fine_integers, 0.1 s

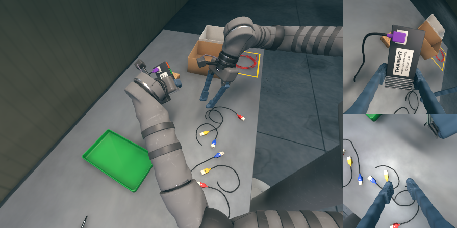R 500 -11 136, 15 28 -95, 81 -58 -4, 30. L 645 28 179, 18 -77 -61, -72 -53 45, 55. Camera 387 438 613, 34 -53 -78, -86 -50 -3
50008,-1127,13574,-26098,-13343,-3900,3015,64462,2777,17892,21579,-8213,6393,5523

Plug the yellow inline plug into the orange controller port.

48274,2211,10324,-27302,-13808,-1706,3015,65820,5768,18886,19444,-8195,7454,4553
